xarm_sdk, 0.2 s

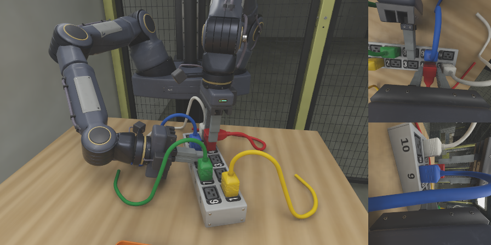R 576 21 56, -17 95 -26, -6 25 97, 0. L 518 47 87, 1 -7 -100, -99 -17 1, 33. Camera 1026 -1 380, -89 -3 -46, -2 100 -2
right.set_servo_cartesian([576.4, 21.4, 56.0, 105.1, 0.5, -169.7])
right.set_gripper_position(0)
left.set_servo_cartesian([518.4, 46.5, 86.6, 179.7, -4.2, -80.1])
left.set_gripper_position(253)

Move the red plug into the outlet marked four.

right.set_servo_cartesian([575.9, 21.2, 37.9, 107.9, 0.2, -169.9])
left.set_servo_cartesian([519.5, 46.6, 81.0, 179.7, -4.2, -80.1])
left.set_gripper_position(3)
